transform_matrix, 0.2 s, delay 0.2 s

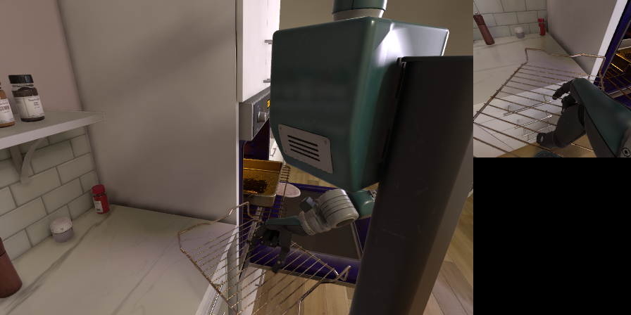R 168 63 60, -6 60 -80, 99 11 1, 48, tips 15 4 124, 14 90 125, 7 45 63, -10 43 56, -22 42 50. Camera -220 384 525, 79 -49 -36, -53 -85 0
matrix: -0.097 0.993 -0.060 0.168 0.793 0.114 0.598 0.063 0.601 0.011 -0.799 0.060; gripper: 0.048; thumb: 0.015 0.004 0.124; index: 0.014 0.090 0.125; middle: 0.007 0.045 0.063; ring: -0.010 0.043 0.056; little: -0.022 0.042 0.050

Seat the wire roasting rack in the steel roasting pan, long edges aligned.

matrix: -0.017 0.999 0.032 0.157 0.797 -0.006 0.604 -0.035 0.604 0.036 -0.796 0.065; gripper: 0.034; thumb: 0.017 0.024 0.123; index: 0.016 0.070 0.125; middle: 0.007 0.044 0.064; little: -0.021 0.041 0.051
